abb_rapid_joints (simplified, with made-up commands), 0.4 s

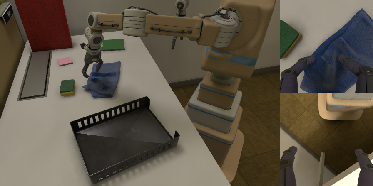R joints 99 20 -96 115 -84 3 95, 335 -154 73, 0 0 -100, 0 100 0, 126, tips 0 -74 146, 0 74 147. L joints 101 32 -117 53 -57 17 -162, 586 376 66, 29 -9 -95, -18 -98 3, 49, tips 0 34 146, 0 -32 146. Torso joints 401. Camera -76 1031 672, 39 -67 -64, -86 -50 0
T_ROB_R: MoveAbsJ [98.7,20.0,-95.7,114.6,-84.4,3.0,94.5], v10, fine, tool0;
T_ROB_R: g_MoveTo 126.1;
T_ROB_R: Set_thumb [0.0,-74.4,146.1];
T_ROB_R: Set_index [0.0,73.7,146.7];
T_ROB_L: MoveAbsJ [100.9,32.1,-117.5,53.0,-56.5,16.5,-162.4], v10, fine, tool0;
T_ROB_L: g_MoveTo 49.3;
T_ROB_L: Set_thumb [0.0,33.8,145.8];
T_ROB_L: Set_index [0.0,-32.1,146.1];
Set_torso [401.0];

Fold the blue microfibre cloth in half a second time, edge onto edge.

T_ROB_R: Set_index [0.0,73.6,146.8];
T_ROB_L: MoveAbsJ [102.8,34.0,-115.3,56.2,-64.4,11.9,-149.5], v80, fine, tool0;
T_ROB_L: g_MoveTo 46.3;
T_ROB_L: Set_thumb [0.0,32.4,146.2];
T_ROB_L: Set_index [0.0,-31.5,147.5];
